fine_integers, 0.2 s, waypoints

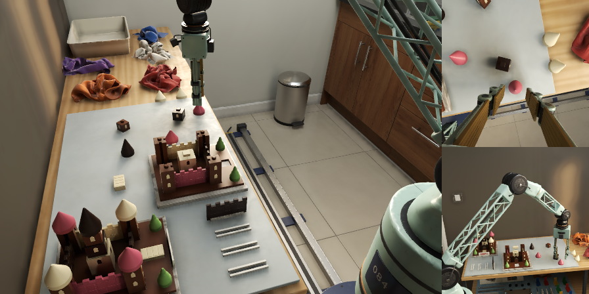R 414 -774 866, 0 0 -100, -34 -94 0, 58. Base. Camera 646 322 1454, -23 -77 -60, -96 28 0
41359,-77388,86636,-30900,5484,28,5850,0,0,0

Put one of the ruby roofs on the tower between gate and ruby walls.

41456,-77416,85036,-30913,5487,25,5847,10,6,1
